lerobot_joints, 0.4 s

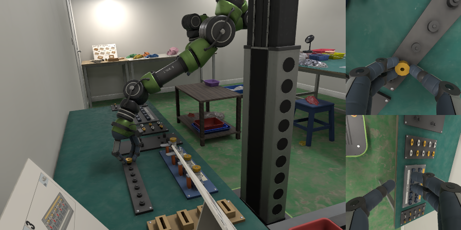R joints -9 -46 143 0 -108 2, 225 -198 248, 47 7 -88, 87 12 48, 26, tips 0 -22 145, 12 21 147, -12 21 147. L joints -10 23 41 -39 -38 -117, 605 172 25, -2 -1 -100, 88 47 -2, 16, tips 0 18 145, 12 -16 147, -12 -16 147. Torso joints 830. Base. Camera 707 1006 450, -30 -90 -31, -94 33 -6
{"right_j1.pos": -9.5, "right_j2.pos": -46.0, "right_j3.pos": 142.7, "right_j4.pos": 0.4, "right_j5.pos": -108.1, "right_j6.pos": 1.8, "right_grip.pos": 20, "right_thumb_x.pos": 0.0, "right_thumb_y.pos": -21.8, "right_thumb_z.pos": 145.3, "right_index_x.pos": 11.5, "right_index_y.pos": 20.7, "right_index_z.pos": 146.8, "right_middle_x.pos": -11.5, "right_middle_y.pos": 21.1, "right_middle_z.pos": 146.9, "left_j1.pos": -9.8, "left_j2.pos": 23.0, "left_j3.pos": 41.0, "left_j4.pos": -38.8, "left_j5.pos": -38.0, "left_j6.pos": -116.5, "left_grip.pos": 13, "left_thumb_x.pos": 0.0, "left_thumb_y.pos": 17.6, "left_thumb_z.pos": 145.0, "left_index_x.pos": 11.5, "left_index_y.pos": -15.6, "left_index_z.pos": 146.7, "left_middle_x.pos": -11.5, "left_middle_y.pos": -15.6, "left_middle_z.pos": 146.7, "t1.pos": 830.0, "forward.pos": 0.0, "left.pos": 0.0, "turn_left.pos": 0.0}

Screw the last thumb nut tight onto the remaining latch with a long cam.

{"right_j1.pos": -9.5, "right_j2.pos": -46.1, "right_j3.pos": 142.7, "right_j4.pos": 0.4, "right_j5.pos": -108.0, "right_j6.pos": 1.8, "right_grip.pos": 20, "right_thumb_x.pos": 0.0, "right_thumb_y.pos": -21.9, "right_thumb_z.pos": 145.2, "right_index_x.pos": 11.5, "right_index_y.pos": 20.4, "right_index_z.pos": 146.7, "right_middle_x.pos": -11.5, "right_middle_y.pos": 20.8, "right_middle_z.pos": 146.9, "left_j1.pos": -9.9, "left_j2.pos": 20.5, "left_j3.pos": 48.6, "left_j4.pos": -35.7, "left_j5.pos": -42.6, "left_j6.pos": -120.1, "left_grip.pos": 1, "left_thumb_x.pos": 0.0, "left_thumb_y.pos": 8.9, "left_thumb_z.pos": 141.8, "left_index_x.pos": 11.5, "left_index_y.pos": -9.8, "left_index_z.pos": 144.7, "left_middle_x.pos": -11.5, "left_middle_y.pos": -9.8, "left_middle_z.pos": 144.7, "t1.pos": 830.0, "forward.pos": 0.0, "left.pos": 0.0, "turn_left.pos": 0.0}
